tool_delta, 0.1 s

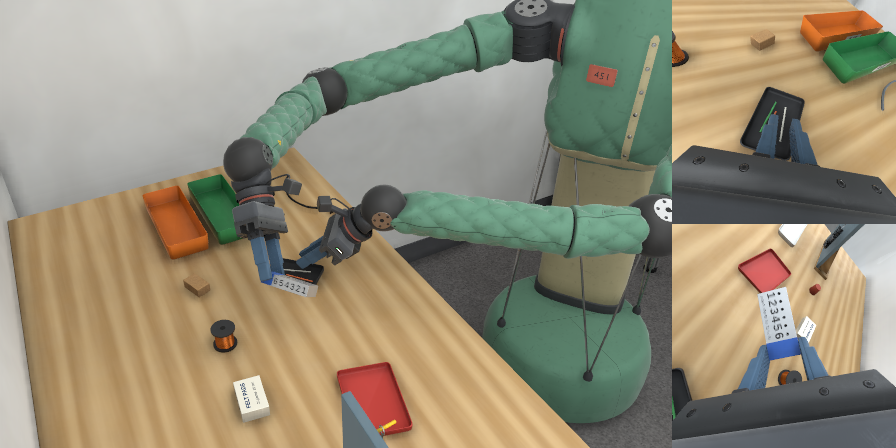R -131 702 862, 21 69 -69, -35 -61 -71, 40. L -85 796 1026, -75 65 12, 16 0 99, 18. Camera 839, -2 57 82, 100 3 0

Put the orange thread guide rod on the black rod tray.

R500500500500500500460 L500501509500500500492
